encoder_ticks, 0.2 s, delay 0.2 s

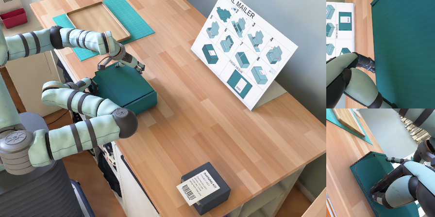R joints 93 34 -82 138 70 -127 140, 389 20 62, 38 2 -93, 85 39 36, 0, tips 12 36 103, 20 40 105, 4 40 104. L joints 78 28 -45 94 84 -124 58, 564 51 78, 10 44 -89, -78 59 20, 81, tips 12 11 103, 18 -89 104, 3 -90 105. Torso joints 220. Base. Camera 143 -911 1108, 33 54 -78, 86 -52 0
3101,2430,1119,3620,2848,609,3637,0,12,36,103,20,40,105,4,40,104,2935,2370,1530,3113,3008,641,2712,81,12,11,103,18,-89,104,3,-90,105,220,0,0,2048

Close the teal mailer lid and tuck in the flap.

3065,2371,1045,3649,2823,425,3775,0,18,72,79,15,17,90,5,27,96,2938,2369,1529,3107,3015,636,2713,81,13,11,104,18,-89,105,3,-90,105,220,0,0,2048
